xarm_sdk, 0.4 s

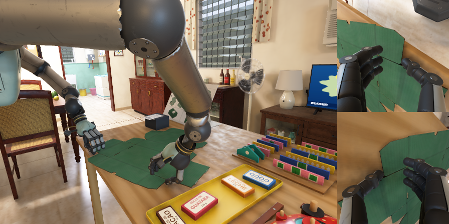R 472 -241 32, -19 54 -82, -27 77 58, 38, tips 0 -28 144, 23 28 146, 0 28 146, -23 28 146. L 342 128 31, 19 -54 -82, -26 78 -57, 36, tips 0 27 144, 23 -28 147, 0 -27 146, -23 -27 146. Base. Camera 151 -751 411, 55 80 -25, 82 -58 -4
right.set_servo_cartesian([471.7, -240.7, 31.6, 144.9, -0.2, -160.9])
right.set_gripper_position(258)
right.move_thumb(0.0, -27.7, 144.3)
right.move_index(23.0, 28.2, 146.4)
right.move_middle(0.0, 28.2, 146.4)
right.move_ring(-23.0, 28.2, 146.4)
left.set_servo_cartesian([342.0, 128.4, 30.7, -145.4, 0.4, -161.4])
left.set_gripper_position(244)
left.move_thumb(0.0, 26.6, 144.3)
left.move_index(23.0, -27.8, 146.7)
left.move_middle(0.0, -27.4, 146.2)
left.move_ring(-23.0, -27.4, 146.2)
base.move(0.0, 0.0, 0.0)

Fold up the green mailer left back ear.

right.set_servo_cartesian([468.0, -230.6, 30.2, 144.7, -0.3, -160.8])
right.set_gripper_position(289)
right.move_thumb(0.0, -32.7, 145.3)
right.move_index(23.0, 28.3, 146.3)
right.move_middle(0.0, 28.3, 146.3)
right.move_ring(-23.0, 28.3, 146.3)
left.set_servo_cartesian([346.3, 118.4, 29.6, -145.2, 0.4, -161.4])
left.set_gripper_position(309)
left.move_thumb(0.0, 35.6, 146.3)
left.move_index(23.0, -27.5, 146.8)
left.move_middle(0.0, -27.9, 145.9)
left.move_ring(-23.0, -27.9, 145.9)
base.move(0.0, 0.1, 0.0)
